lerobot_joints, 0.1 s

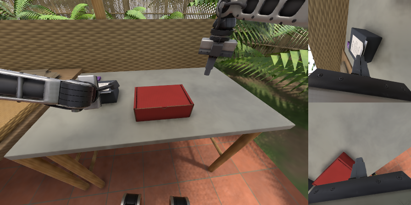R joints 117 26 -113 62 -64 93 52, 554 -205 942, 0 -1 -100, -36 -93 0, 0. L joints 120 53 -129 134 -145 84 16, 479 269 876, 79 33 -52, -52 -10 -85, 0. Torso joints 254. Base. Head 3 41. Camera 124 4 1135, 75 4 -66, 5 -100 0
{"right_j1.pos": 117.3, "right_j2.pos": 26.1, "right_j3.pos": -113.0, "right_j4.pos": 61.7, "right_j5.pos": -64.4, "right_j6.pos": 93.0, "right_j7.pos": 52.3, "right_grip.pos": 0, "left_j1.pos": 120.1, "left_j2.pos": 53.2, "left_j3.pos": -129.0, "left_j4.pos": 133.6, "left_j5.pos": -144.9, "left_j6.pos": 83.8, "left_j7.pos": 15.7, "left_grip.pos": 0, "t1.pos": 254.3, "forward.pos": 0.0, "left.pos": 0.0, "turn_left.pos": 0.0, "pan.pos": 2.8, "tilt.pos": 41.3}

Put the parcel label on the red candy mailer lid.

{"right_j1.pos": 117.3, "right_j2.pos": 26.2, "right_j3.pos": -113.0, "right_j4.pos": 61.8, "right_j5.pos": -64.4, "right_j6.pos": 93.0, "right_j7.pos": 52.4, "right_grip.pos": 0, "left_j1.pos": 120.9, "left_j2.pos": 53.3, "left_j3.pos": -128.6, "left_j4.pos": 133.9, "left_j5.pos": -143.8, "left_j6.pos": 84.1, "left_j7.pos": 15.1, "left_grip.pos": 0, "t1.pos": 254.4, "forward.pos": -0.1, "left.pos": 0.0, "turn_left.pos": 0.0, "pan.pos": 2.8, "tilt.pos": 41.3}
